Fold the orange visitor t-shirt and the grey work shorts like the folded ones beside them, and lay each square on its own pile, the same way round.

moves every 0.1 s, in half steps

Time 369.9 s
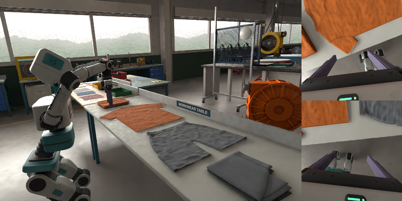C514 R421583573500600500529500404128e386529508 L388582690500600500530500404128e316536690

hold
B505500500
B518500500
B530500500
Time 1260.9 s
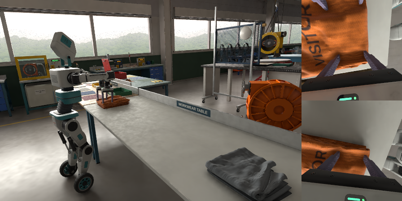C514 R367636786492600495416491446098e397550721 L342637823493600496416491446098e278550846

R495504495500500498506 L493506496500500500505
R493504496 L491508496
R495504497500500500504 L493506496500500502505
R493504496 L491506496500500502500
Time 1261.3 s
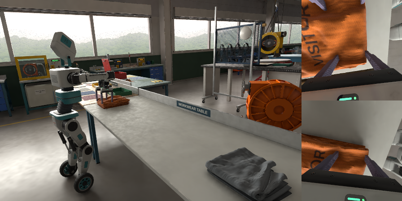C514 R365636785494600496416493446108e397550721 L341637822494600496416493446108e276549847

R495504497 L493506496
hold
hold
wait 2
R497496497 L494500499
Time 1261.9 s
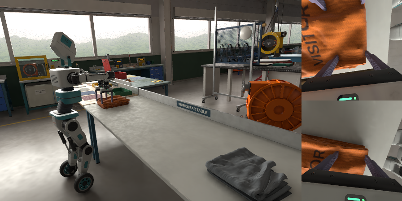C514 R365636785494600496416493446108e397550720 L341637822495600497416494446108e276549847

R497488497500500502503 L494490499497500503503
R498474500 L496476499
R500460500500500500505 L500462500500500500505
R502450500500500498500 L500450500
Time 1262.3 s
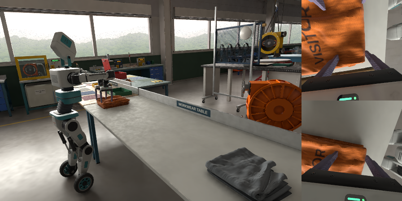C514 R365631784494600496416493446113e397548719 L340632822494600496416493446108e275547848

R502448500501500496504 L500444500502500499509
R502446499504500493500 L501444502504500493500
R504444499507500489504 L501444506507500489503e473464508
R507444497507500487500 L499444512507500489500e474462506
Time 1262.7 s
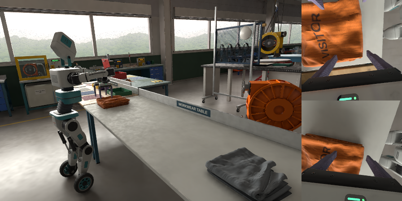C514 R365619784499600499416499446121e397541717 L340620823499600499416499446120e271540849

R509446496507500487503 L499446514507500489504
R512446494507500489500 L498448518507500487500
R514446495509500490503 L499446520507500487503
R514452493507500489500 L499452520507500489500
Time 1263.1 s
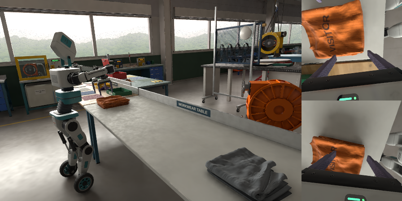C514 R368607783508600506416510446127e398534713 L340607826509600505416510446127e265534850

R514460493505500489500 L499460520506500491500
R509472496504500493500 L498470516505500495500
R507482497503500497500 L498482510503500497500
R504492499
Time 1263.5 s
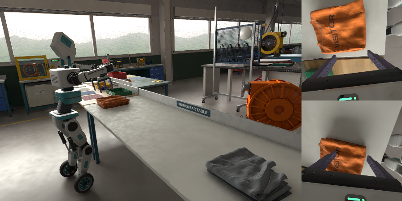C514 R370600782514599509417517447127e397530711 L340601830513599509417516447127e261532851

hold
hold
L500500500
R499500498
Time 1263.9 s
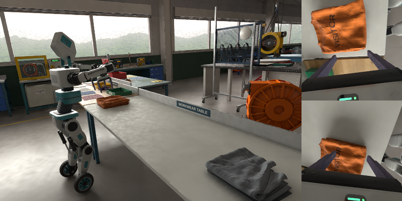C514 R370600782514599509417516447127e397530711 L340600830514599509417516447127e260532851

R496498493e499492498 L494496499
R493494488500498498500e500488492 L485494494500498500500
R485488476e499486485 L469488491
R478484464500498498500 L458482486500496498500
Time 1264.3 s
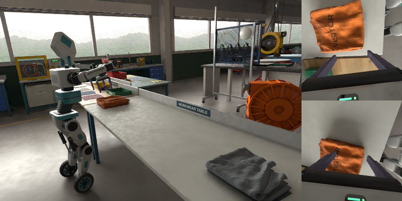C514 R368598778515598509418518446127e397528709 L335598828514599509418517446127e257531851

R473480457500496498500 L450478484
R471478456500496498500 L446478483500496498500e454484504
R471478456499496498500 L444478483500496498500
R472478454499496498500 L446478483500496498500
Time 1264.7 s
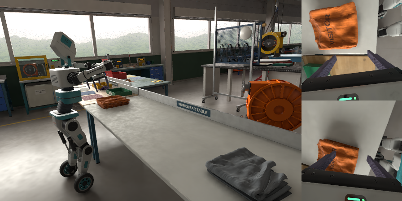C514 R362593768517598510420520443127e397525704 L323593825516598510420519444127e247528852

R470480452500496498500 L446478483500496500500
R472480454500496500500 L446478483500496500500
R473480457498496500500 L448478484500496500500
R476482462499496498500 L454482485500496500500
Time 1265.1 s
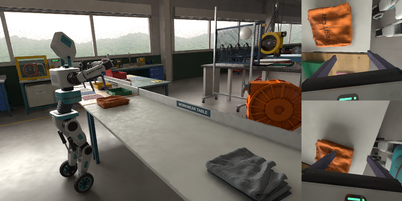C514 R356589759518598511422521441127e397522698 L312589821517598511422520441127e237527852

R482488471 L467486490
R490492483 L479492493500498500500
R496496493
L498500500
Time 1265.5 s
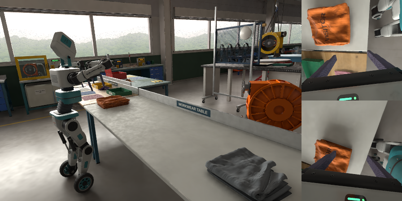C514 R353587755518598511422521440127e397520697 L308587820517598512423521440127e233527852

L500500500
hold
hold
hold
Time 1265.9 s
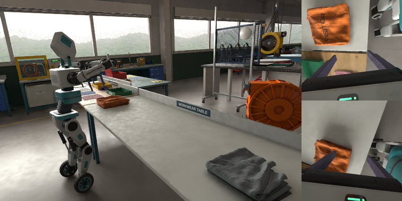C514 R353587755518598511422521440127e397520697 L308587820517598511423520440127e233527852

hold
hold
hold
hold
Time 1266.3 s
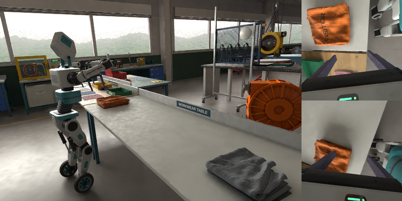C514 R354587755518598511422521440127e397520697 L308587820517598511423520440127e233527852

done
